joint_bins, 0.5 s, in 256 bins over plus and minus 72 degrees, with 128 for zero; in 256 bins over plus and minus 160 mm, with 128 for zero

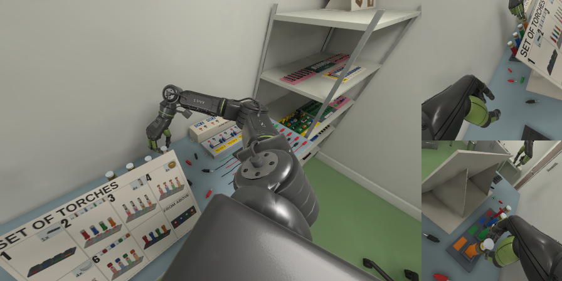R joints 51 65 -46 86 -73 79 116, 463 -348 151, -1 0 -100, 25 97 -1, 20, tips 15 29 124, 24 65 125, 6 63 125, -10 41 60, -22 40 54. L joints 97 49 -97 84 113 -56 -31, 557 194 232, 0 0 -100, -50 87 0, 13, tips 15 -27 124, 15 -66 125, 7 -44 74, -10 -40 66, -21 -39 60. Torso joints 469. Base. Head -59 44. Camera 66 -71 622, 37 -62 -70, -86 -51 0

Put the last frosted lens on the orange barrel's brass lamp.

125 128 127 127 128 125 125 13 129 128 128 128 128 128 128 128 128 128 128 129 128 128 128 128 128 128 128 128 128 128 33 128 128 128 128 128 128 128 128 128 128 128 128 128 128 128 128 128 128 128 128 128
